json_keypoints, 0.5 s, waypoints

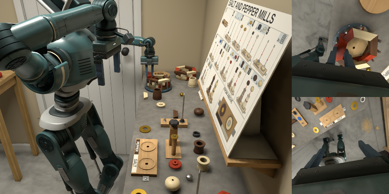R 300 -184 366, 0 0 -100, 0 -100 0, 110. L 220 528 91, 0 0 -100, 96 27 0, 23. Base. Camera 646 -853 662, -28 85 -45, 95 31 0
{"right": {"points": [300.4, -184.4, 486.3, 300.3, -119.4, 366.4, 300.4, -249.4, 366.3]}, "left": {"points": [219.9, 528.1, 210.9, 240.8, 533.3, 91.0, 199.7, 521.8, 90.9]}, "base": [0.0, 0.0, 0.000]}

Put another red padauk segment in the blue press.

{"right": {"points": [300.3, -184.6, 487.0, 300.3, -119.5, 367.0, 300.4, -249.5, 366.9]}, "left": {"points": [220.4, 524.0, 198.3, 230.5, 526.2, 78.4, 211.2, 521.0, 78.3]}, "base": [-0.2, 0.4, 0.000]}
